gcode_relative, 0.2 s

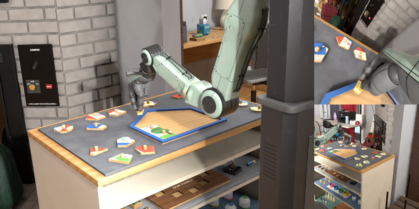R 650 81 75, 0 0 -100, 99 -10 0, 2, tips 19 45 149, 31 65 150, 9 69 150, -13 49 76. Base. Camera -801 851 615, 82 -48 -31, -52 -85 -5

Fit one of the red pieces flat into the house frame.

G91 G1 X10.4 Y-33.8 Z-0.1 A0.3 B0.0 C7.2 S0.0
